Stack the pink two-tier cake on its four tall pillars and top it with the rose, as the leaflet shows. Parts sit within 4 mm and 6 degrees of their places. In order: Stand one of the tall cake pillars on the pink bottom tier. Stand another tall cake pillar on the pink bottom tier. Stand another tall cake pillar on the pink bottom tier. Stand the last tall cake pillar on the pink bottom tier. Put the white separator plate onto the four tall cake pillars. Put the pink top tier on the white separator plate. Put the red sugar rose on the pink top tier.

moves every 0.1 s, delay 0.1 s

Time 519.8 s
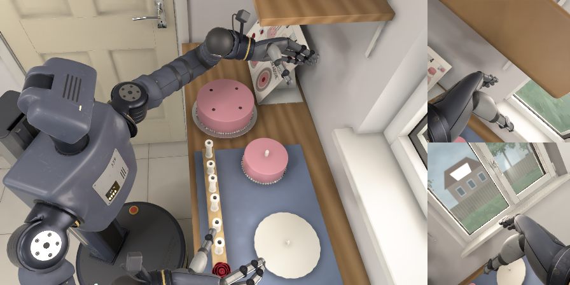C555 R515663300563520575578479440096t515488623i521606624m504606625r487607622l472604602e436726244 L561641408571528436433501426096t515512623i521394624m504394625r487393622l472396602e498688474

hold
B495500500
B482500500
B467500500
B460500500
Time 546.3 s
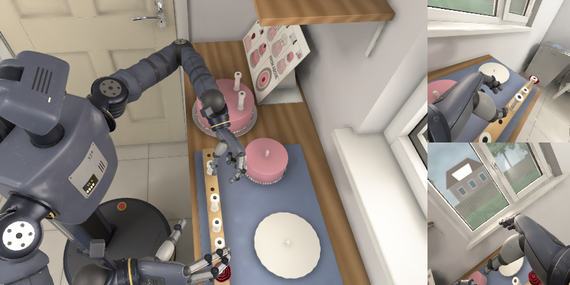C555 R499663305563521575578479440096t515488623i521606624m504606625r487607622l472604602e420726249 L512710366469569434410500543040t515481624i524426625m506426626r490460566l479461559e478693483

L496505486500505500500
hold
L500500501
hold
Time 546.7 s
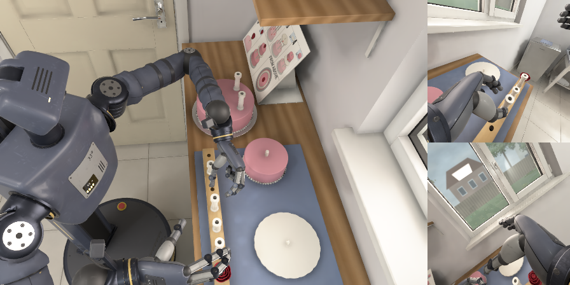C555 R499663305563520575578479440096t515488623i521606624m504606625r487607622l472604602e420726249 L511712359462568438414500552040t515481624i524426625m506426626r490460566l479461559e483696477

hold
hold
L498505495
L495509490
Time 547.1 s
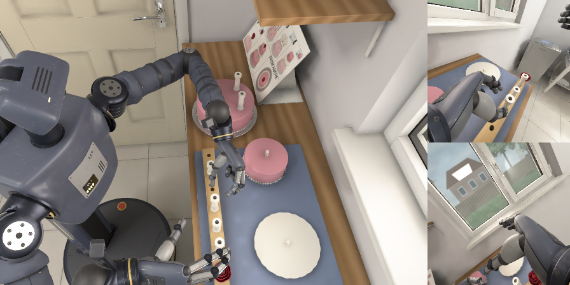C555 R498663306563520575578479440096t515488623i521606624m504606625r487607622l472604602e420726249 L511712359463568437414500551040t515481624i524426625m506426626r490460566l479461559e483696477

L494511488
L494510489499499500500t500496500i500504500m500505500
L495509492t500495500i500505500
L496507494t500495500i500505500m500505500
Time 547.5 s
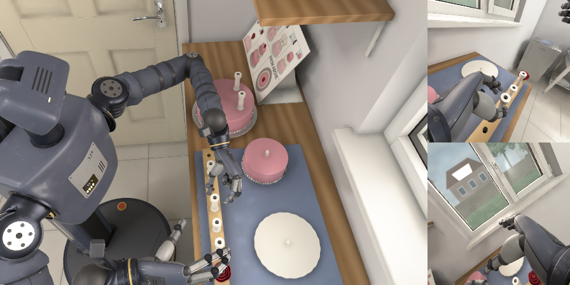C555 R499663305563520575578479440096t515488623i521606624m504606625r487607622l472604602e420726249 L508716354463568437414500551036t515479624i524428625m506428626r490460566l479461559e485698475

L497504496t500496500i500505500m500506500
L498502497t500496500i500505500m500505500
Lt500496500i500505500m500506500
L500501500t500496500i500505500m500506500
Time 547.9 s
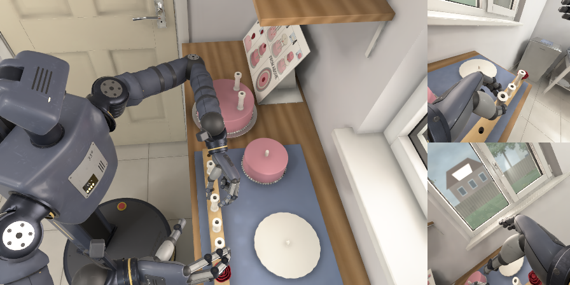C555 R498663306563520575578479440096t515488623i521606624m504606625r487607622l472604602e420726249 L507718352463568437414500551024t515474624i524435625m506435626r490460566l479461559e486700473

Lt500495500i500505500m500506500
L500500500t500495500i500505500m500506500
Lt500501500i500501500m500506500
Lt500496499i499503499m500502499
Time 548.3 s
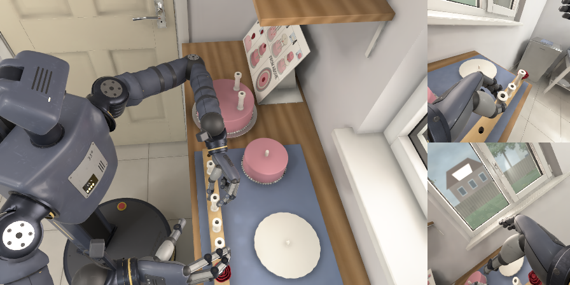C555 R498663306563520575578479440096t515488623i521606624m504606625r487607622l472604602e420726249 L507718352463568437414500551016t515471625i524439626m506441626r490460566l479461559e486700473

Lt501490497i499505498m500503497r500500498l500500499
Lt502483496i499507498m500504497r500500497l500500497
L500499500t502483495i499507498m500506497r500500497l501500497
L500496500i499508497r500500497
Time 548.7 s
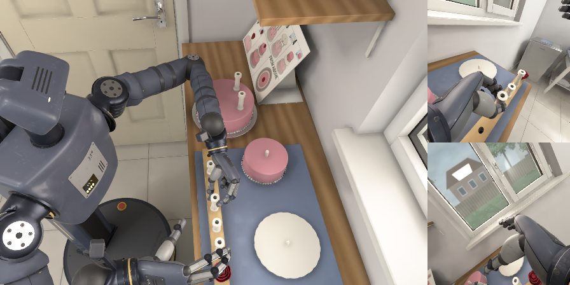C555 R498663306563520575578479440096t515488623i521606624m504606625r487607622l472604602e420726249 L507718352463568437414500551014t515469624i524439626m506441625r490460564l478461557e486700473

L500491500t501486496m500507497r500500497l501499498
L500481500l501499498
L500473501m499507497r500500497l500500498
L503469508501499500500i498508498l500500498
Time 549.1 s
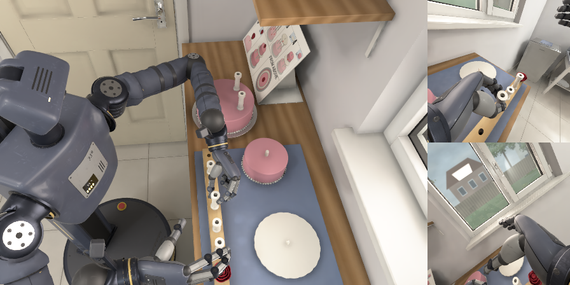C555 R499663306563520575578479440096t515488623i521606624m504606625r487607622l472604602e420726249 L507713352463568437414500551013t515469624i524440625m507442625r490460561l479460555e487698473

L507469518500497500500r500499497l500500498e493482511
L511476534500493500500
L512483546500490500500r500499498l500499498
L510488552500487500500
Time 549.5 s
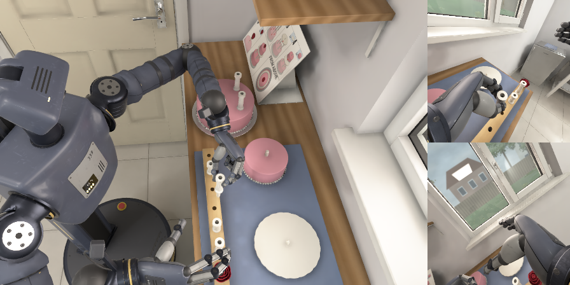C555 R499663305563520575578479440096t515488623i521606624m504606625r487607622l472604602e420726249 L511701363468568434410500544013t515469624i524439626m506442625r490459558l479460552e483692478

L507490553500486500500
L504492553501487500500r500499499l500499499
L502492554501487500500
L500492554500487500500
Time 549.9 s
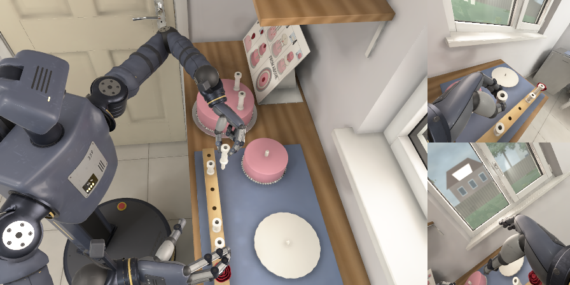C555 R498663306563520575578479440096t515488623i521606624m504606625r487607622l472604602e420726249 L514697385482569430403500525013t515469624i524439626m506442625r490459556l478458551e464685493

L498493554500486500500r499498499e441482519
L495494554501486501500
L494494554501487501500
L492495553501487500500
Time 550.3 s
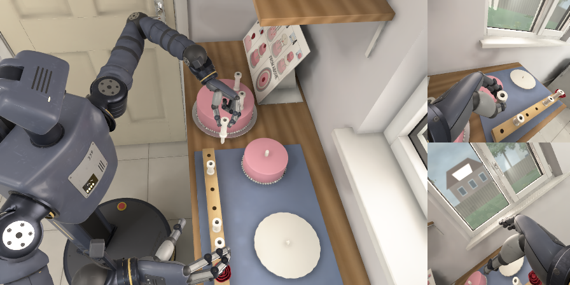C555 R498663306563520575578479440096t515488623i521606624m504606625r487607622l472604602e420726249 L514694409496569428400500505013t515469624i524439626m506442625r490457555l478458550e438677501

L491496553500486500500
L489498552500486500500
L487499550501487500500e448501493
L487501543501487500500
